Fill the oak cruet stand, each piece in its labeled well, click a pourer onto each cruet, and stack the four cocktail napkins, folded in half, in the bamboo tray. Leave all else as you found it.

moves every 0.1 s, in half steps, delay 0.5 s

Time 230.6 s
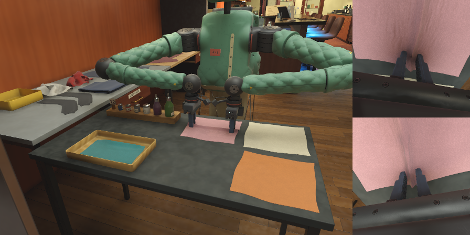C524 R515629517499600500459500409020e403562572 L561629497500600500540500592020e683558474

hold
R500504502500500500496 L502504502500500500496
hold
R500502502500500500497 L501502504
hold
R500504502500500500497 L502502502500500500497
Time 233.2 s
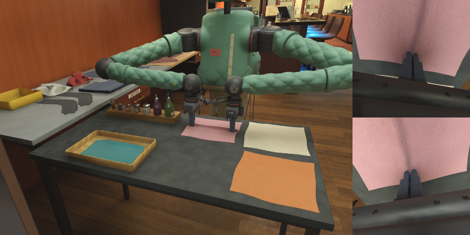C524 R515629517500600501459500409002e403562572 L561629497500600500540500592002e683558474

R500452502 L500452502
R500452500 L500452502
R500450502 L500450502
R500450502 L500450502e497472495
R500448502e499470496 L500448502
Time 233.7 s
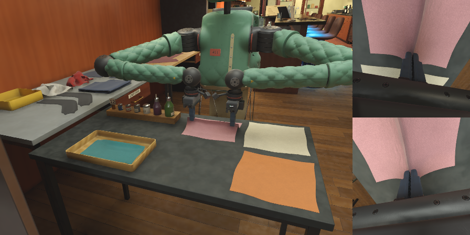C524 R515620517499600500459500409002e403558572 L561620497499600500540500592002e684554474

R500444502 L500442502
R500440502 L500440502
R500438502 L500438502
R498436500 L498436502
R488442496 L488442496
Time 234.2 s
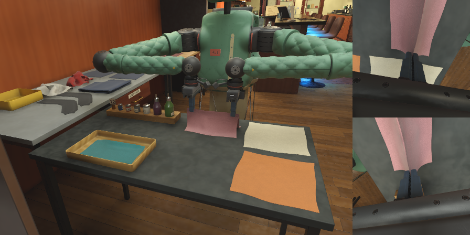C524 R515607517500600500459500409002e402552571 L561608497499600500540500592002e684548474

R477454490498500502500 L477454490498500500500
R461472480496500501500 L460474482496500501500
R448488473494500501500 L448488473494500501500
R438498470493500503500e478500539 L440496470494500501500e443498479
R438500470493500503500e480498535 L438498470493500503500e445496479
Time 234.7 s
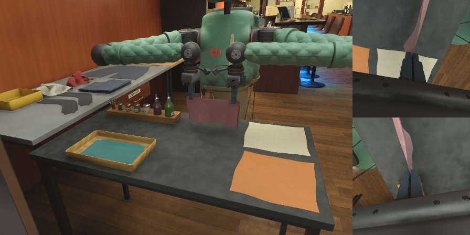C524 R514592516500600500459500409002e402543570 L560592497499600500540500592002e684540473

R438498468493500503500e482498534 L438498470493500503500
R440496468493498503500 L440496470493500503500
R438496468493498503500 L438496470493500503500
R440496468493500503500 L440496468493500505500
R438498468493500503500 L440498468491498505500
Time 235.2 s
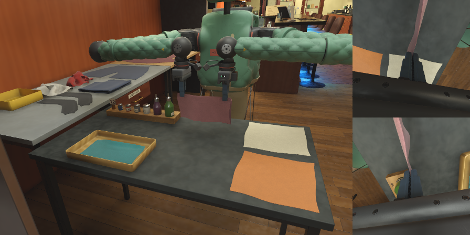C524 R502587510498600497459496409002e398539577 L548587490499600496540504592002e673537469

R440496468493500503500 L440498468e441496489
R440496468491500503500 L438498470493500503500e441498489
R442498468491500503500 L440496468493500503500e443504491
R442498468493498503500 L444498471491500503500e442502493
R442498468493498503500 L444500471493500503500
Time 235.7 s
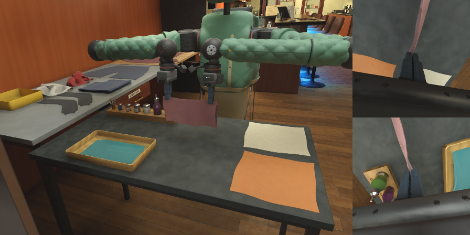C524 R486587501496600491460491409002e393539587 L531587482496600491539510591002e659536465

R441494466493500505500e496504512 L440496468493500503500
R441494466493500505500e496494510 L440494468493500503500
R442498468493500503500 L442498468491500505500
R442498468493500503500 L444500469
R442496468491500503500 L442496468493498503500
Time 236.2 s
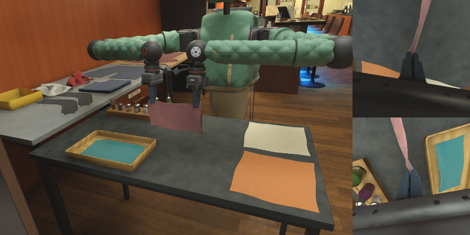C524 R469588493494599486461484409002e390539595 L515588474494599485539516591002e644535463

R440496468493500503500 L440496470493498503500
R440496468493498503500 L440496468491500505500
R443496467493498503500 L442496468491500505500
R441496466493500503500 L440496468493500503500
R442496468491500503500 L442496468493500503500
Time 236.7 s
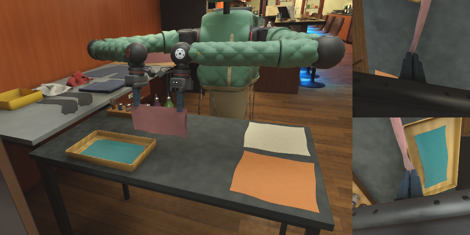C524 R453587484491598480462478410002e388539600 L499587465492598481538521590002e630534462

R442496468491500505500e500500498 L442496470493500503500
R440494468493500505500 L440496470493500503500
R440494468493500503500 L440496468491500503500e433502512
R440496468493500503500 L443496467491500505500e437498512
R440496468493498503500 L440496468493500505500
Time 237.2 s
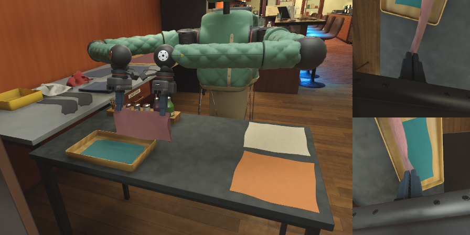C524 R436587475490596475463473411002e387540603 L482587456490596475537527589002e615534463

R442496468493498503500 L442496470493498503500
R443494467491500503500 L442496470493498503500
R441494466491500503500 L442496470493500503500
R440494468493500503500 L440496468493500503500
R444496471493500503500 L444496469491500505500
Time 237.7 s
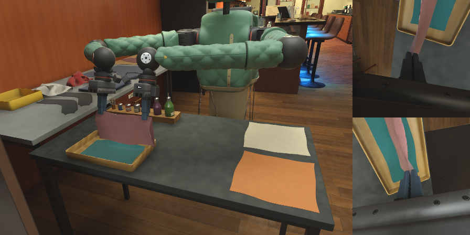C524 R420587467487594469464467413002e387540604 L466587448488594469536533587002e601533465

R448504471493500503500 L450504474
R459512477493500503500 L461512480493500503500
R478522486e507514479 L476522488e455522515
R493526495e507514481 L493526495e472524510
R502522498e507514483 L500524500e481524507
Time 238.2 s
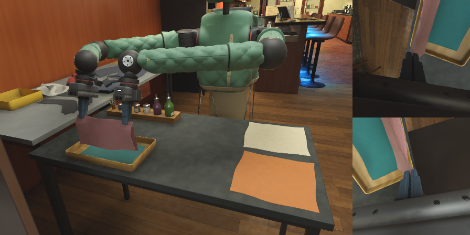C524 R403587458486592464465461415002e387541603 L449587439486592464535538586002e585534470

R504518503e504514485 L504520503e480522511
R502512502 L502512502
R500508502 L502506502
L502502500
hold
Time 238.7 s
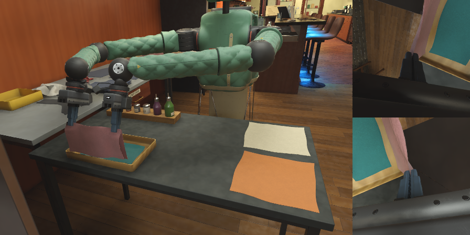C524 R395593453485591461466458416002e388543601 L441593435485591461534542584002e577536473

hold
hold
hold
hold
R504496501 L504496503
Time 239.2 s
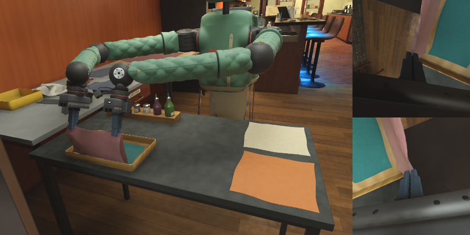C524 R395596454485591461466458416002e388544601 L441596436485591461534542584002e576538473

R506494501 L506494503
hold
hold
hold
hold
hold
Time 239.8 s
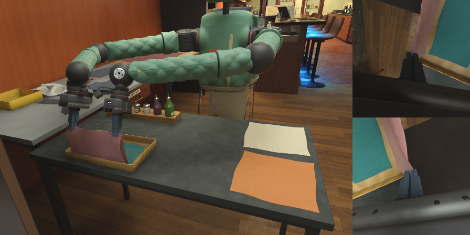C524 R395596453485591461466458416002e388544601 L442596436485591461534542584002e576538473

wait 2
R503498505500500502500 L504500503498500502500
R505502507498500502500 L505502505
R507506509495500503500 L507506509495498503500
R508508511493498503500 L508508511493498503500
R510512516493498503500 L510512516493500503500
R509514520493500503500 L511514520493500503500
R509512522493500503500 L511514520493500503500
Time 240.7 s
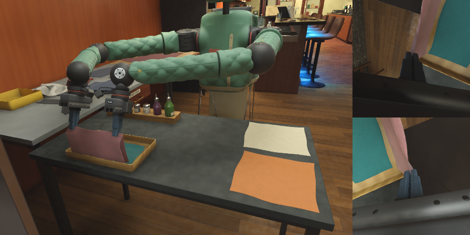C524 R396596454484591461466458416002e388544601 L442597436484590460534543584002e577538473

R511510520493500503500 L511512520493500503500
R511512522493500503500 L509512522493500503500
R511514522494500501500 L509512522496500501500
R509512522494500501500 L511514522496500501500
R511510522496500501500 L511514520496500501500
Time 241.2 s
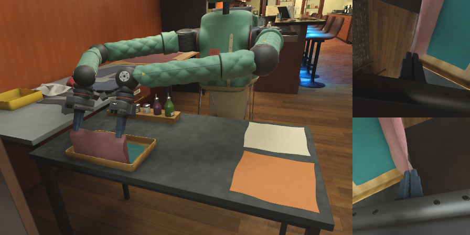C524 R397600458482588456468452418002e386546606 L444600440482588456532548582002e580540472

R511512522495500503500 L511512520493500503500e491512503
R511514522495500503500 L511512522e491510503
R509512522493500503500 L511512522495500503500
R511514522 L511516522496500501500
R509512522496500501500 L509512522494500501500
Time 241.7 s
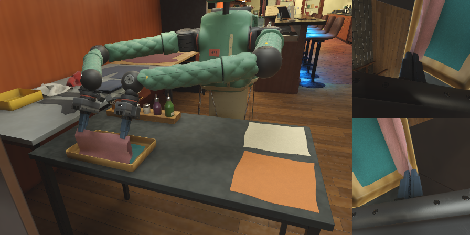C524 R399604463481585451469447421002e385548613 L446604445480585451531552579002e583542471

R511514520496500501500 L509514522494500501500
R509514522493500503500 L511514522496500501500
R509512520 L511514520495500503500
R511514522496500501500 L509514520495500503500
R511516520496500501500e498504510 L509514520496500501500
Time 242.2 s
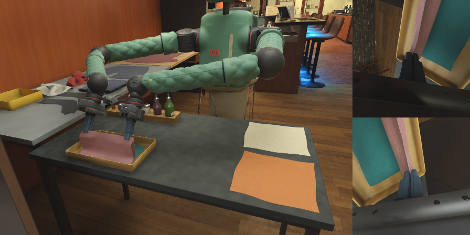C524 R402608468479583448470444423002e384550619 L448609450479583448530556577002e585543470

R509516520496500501500 L509514520496500501500
R509514520496500501500 L509516520496500501500
R509516522498500502500 L509516520e491516505
R509516520498498502500 L509516520498500502500e489510504
R509516520498500502500 L511516520e489514504
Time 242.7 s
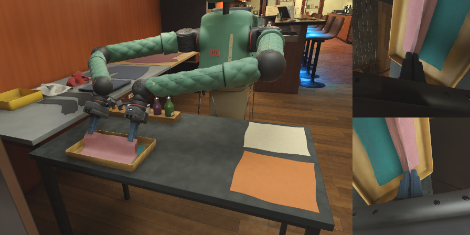C524 R404613474478580444470440426002e383552625 L450613455477580444529560574002e586545470

R509518520498500502500 L511518520496500501500
R509514518498500502500 L509514518
R508512515498500502500 L508512515
R506506511 L504506511
R505502507498500500500 L505504507
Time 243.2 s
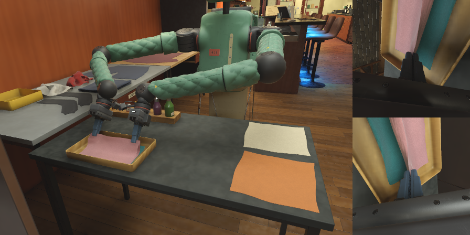C524 R405618478477578442472437427002e383552630 L452618460476578442529563572002e586547470

R503500505 L503500505
hold
hold
hold
R502496500500500502515 L502498500498500502515
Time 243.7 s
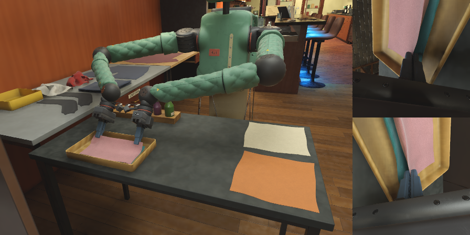C524 R407622482476577441472436428002e383553633 L453622464476577441528564572002e587550470

hold
R504496501500500500500 L504496503500500500500
hold
L502496500
L502498500
R502494502 L504496503
